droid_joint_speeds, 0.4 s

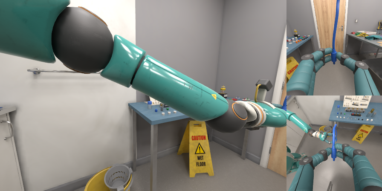R joints 122 108 -87 83 -43 85 -131, 433 -428 432, 45 54 -71, 77 -64 0, 6, tips 0 -14 144, 12 9 146, -12 11 146. L joints 97 10 -101 68 -46 -29 -127, 549 -296 158, 50 -86 -6, -87 -50 -8, 7, tips 0 12 144, 12 -12 146, -12 -13 146. Torso joints 479. Base. Camera 197 22 244, 96 24 -14, 24 -97 0

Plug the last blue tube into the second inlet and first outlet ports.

[0.00, -0.01, 0.00, -0.01, 0.00, 0.00, 0.00, 1.00, 0.000, 0.000, 0.000, 0.000, 0.000, 0.000, 0.000, 0.000, 0.000, 0.00, 0.00, 0.00, -0.01, -0.01, 0.01, 0.01, 1.00, 0.000, 0.000, 0.000, 0.000, 0.000, 0.000, 0.000, 0.000, 0.000, 0.000, -0.235, -0.031, 0.414]
